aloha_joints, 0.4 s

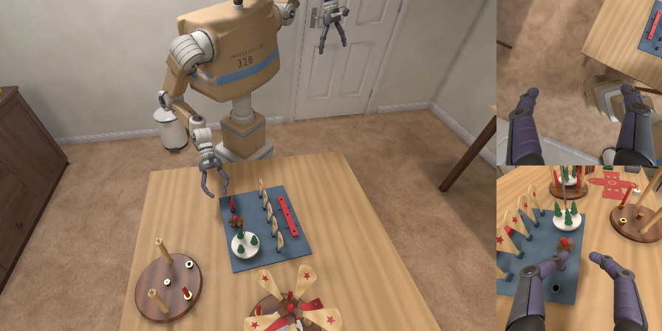R joints -40 3 7 125 19 -33 100, 280 -439 129, 71 -40 -58, -49 -87 0, 31, tips 0 -24 146, 0 23 147. L joints 6 137 26 143 -46 30 -109, 289 302 459, 33 -11 -94, -23 -97 3, 126, tips 0 75 146, 0 -74 147. Torso joints 600. Base. Camera 811 -807 920, -49 50 -71, 74 67 -3
[0.100, 2.385, 0.449, 2.501, -0.810, 0.515, -1.901, 1.00, 0.000, 0.075, 0.146, 0.000, -0.074, 0.147, -0.701, 0.056, 0.128, 2.176, 0.339, -0.580, 1.753, 0.24, 0.000, -0.024, 0.146, 0.000, 0.023, 0.147, 0.600, 0.000, 0.000, 0.000]

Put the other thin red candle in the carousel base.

[0.101, 2.384, 0.449, 2.502, -0.810, 0.515, -1.901, 1.00, 0.000, 0.075, 0.146, 0.000, -0.074, 0.147, -0.692, 0.027, 0.049, 2.076, 0.311, -0.451, 1.700, 0.25, 0.000, -0.024, 0.146, 0.000, 0.024, 0.147, 0.600, 0.000, 0.000, 0.000]
